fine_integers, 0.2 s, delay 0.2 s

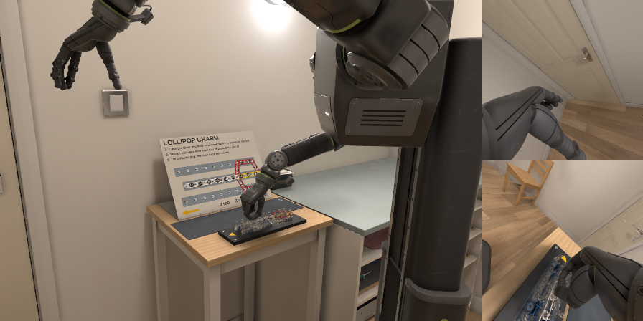R 271 -295 42, 0 0 -100, 77 63 0, 0, tips 14 35 91, 16 43 93, 5 37 53, -8 36 47, -18 35 43. L 569 70 461, 0 0 -100, -100 0 0, 81, tips 13 10 103, 18 -89 104, 3 -89 105, -11 -90 102, -24 -88 86. Base. Camera 238 682 466, 7 -97 -23, -100 -8 1
27146,-29538,4178,13425,28396,17,0,1404,3526,9139,1583,4338,9267,511,3739,5305,-834,3632,4730,-1831,3516,4292,56871,7029,46071,22215,-22212,-42,8060,1263,1030,10331,1774,-8900,10427,334,-8950,10525,-1054,-9011,10209,-2364,-8787,8574,0,0,0

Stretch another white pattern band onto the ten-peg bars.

25586,-30248,4041,13419,28389,7,0,1586,4241,8729,1766,3573,8762,506,3742,5298,-843,3570,4795,-1803,3519,4286,56857,7053,46059,22216,-22213,-55,8060,1263,1031,10331,1774,-8900,10427,334,-8950,10525,-1054,-9011,10209,-2364,-8787,8574,0,8,1
